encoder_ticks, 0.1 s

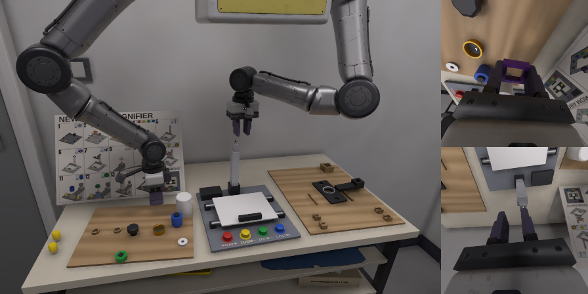R joints -28 6 -53 123 -19 -100 44, 96 -1 263, 0 0 -100, -5 100 0, 25. L joints -12 51 -72 99 3 -47 -13, 50 298 78, 0 0 -100, 100 0 0, 41. Torso joints 650. Base. Camera -713 288 584, 88 -24 -41, -25 -97 1
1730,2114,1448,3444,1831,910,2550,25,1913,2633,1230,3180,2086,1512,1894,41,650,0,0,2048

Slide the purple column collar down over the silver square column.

1735,2202,1450,3484,1886,924,2495,42,1926,2644,1197,3252,2068,1449,1832,33,651,0,0,2048
